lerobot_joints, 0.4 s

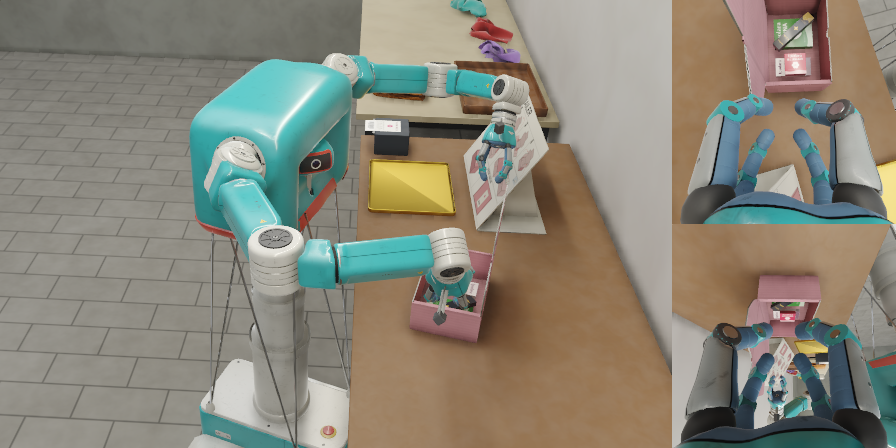R joints 72 68 -63 84 124 -77 -113, 506 -267 248, -5 57 -82, -76 51 40, 34, tips 0 -24 123, 23 0 123, 0 23 123, -23 0 123. L joints 59 58 -39 97 -76 80 -86, 488 198 248, 3 -58 -81, -68 -61 41, 33, tips 0 23 123, 23 0 123, 0 -23 123, -23 0 123. Torso joints 465. Base. Camera 707 -1413 1174, -30 77 -56, 93 37 2
{"right_j1.pos": 72.3, "right_j2.pos": 68.4, "right_j3.pos": -62.9, "right_j4.pos": 83.9, "right_j5.pos": 123.9, "right_j6.pos": -77.3, "right_j7.pos": -113.1, "right_grip.pos": 27, "right_thumb_x.pos": 0.0, "right_thumb_y.pos": -23.7, "right_thumb_z.pos": 123.2, "right_index_x.pos": 23.3, "right_index_y.pos": 0.0, "right_index_z.pos": 123.1, "right_middle_x.pos": 0.0, "right_middle_y.pos": 23.3, "right_middle_z.pos": 123.0, "right_ring_x.pos": -23.4, "right_ring_y.pos": 0.0, "right_ring_z.pos": 122.9, "left_j1.pos": 58.8, "left_j2.pos": 58.5, "left_j3.pos": -39.4, "left_j4.pos": 96.5, "left_j5.pos": -75.7, "left_j6.pos": 80.1, "left_j7.pos": -86.3, "left_grip.pos": 26, "left_thumb_x.pos": 0.0, "left_thumb_y.pos": 23.3, "left_thumb_z.pos": 123.3, "left_index_x.pos": 23.4, "left_index_y.pos": 0.0, "left_index_z.pos": 123.3, "left_middle_x.pos": 0.0, "left_middle_y.pos": -23.3, "left_middle_z.pos": 123.1, "left_ring_x.pos": -22.9, "left_ring_y.pos": 0.0, "left_ring_z.pos": 123.1, "t1.pos": 465.1, "forward.pos": 0.0, "left.pos": 0.0, "turn_left.pos": 0.0}

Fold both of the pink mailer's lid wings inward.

{"right_j1.pos": 76.3, "right_j2.pos": 56.9, "right_j3.pos": -65.6, "right_j4.pos": 74.2, "right_j5.pos": 121.2, "right_j6.pos": -75.9, "right_j7.pos": -111.5, "right_grip.pos": 27, "right_thumb_x.pos": 0.0, "right_thumb_y.pos": -24.0, "right_thumb_z.pos": 122.5, "right_index_x.pos": 23.5, "right_index_y.pos": 0.0, "right_index_z.pos": 123.1, "right_middle_x.pos": 0.0, "right_middle_y.pos": 23.6, "right_middle_z.pos": 123.1, "right_ring_x.pos": -23.0, "right_ring_y.pos": 0.0, "right_ring_z.pos": 122.6, "left_j1.pos": 60.9, "left_j2.pos": 53.8, "left_j3.pos": -41.5, "left_j4.pos": 88.4, "left_j5.pos": -77.8, "left_j6.pos": 80.1, "left_j7.pos": -89.9, "left_grip.pos": 26, "left_thumb_x.pos": 0.0, "left_thumb_y.pos": 23.5, "left_thumb_z.pos": 123.3, "left_index_x.pos": 23.5, "left_index_y.pos": 0.0, "left_index_z.pos": 123.6, "left_middle_x.pos": 0.0, "left_middle_y.pos": -23.5, "left_middle_z.pos": 123.5, "left_ring_x.pos": -23.3, "left_ring_y.pos": 0.0, "left_ring_z.pos": 123.2, "t1.pos": 465.9, "forward.pos": 0.0, "left.pos": 0.0, "turn_left.pos": 0.0}
